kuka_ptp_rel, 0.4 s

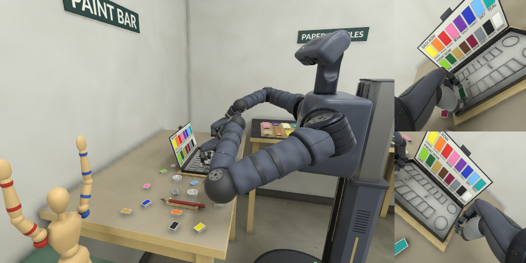R joints 101 59 -103 129 56 -63 66, 487 -172 65, 5 2 -100, 97 25 5, 0, tips 15 37 124, 18 48 125, 6 44 68, -10 41 61, -21 40 55. L joints 62 28 -68 127 32 -109 80, 465 63 38, 5 0 -100, -100 -7 -5, 14, tips 15 -27 124, 15 -68 125, 6 -44 64, -10 -42 58, -22 -41 52. Torso joints 617. Camera 226 866 433, 33 -90 -28, -94 -34 -1

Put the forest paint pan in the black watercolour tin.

R: PTP_REL {A1 -0.03, A2 0.10, A3 -0.02, A4 -0.04, A5 0.01, A6 0.11, A7 -0.10}
L: PTP_REL {A1 -0.26, A2 -0.48, A3 -0.42, A4 -0.32, A5 -0.58, A6 0.04, A7 0.17}
L: GRIP(0.6)
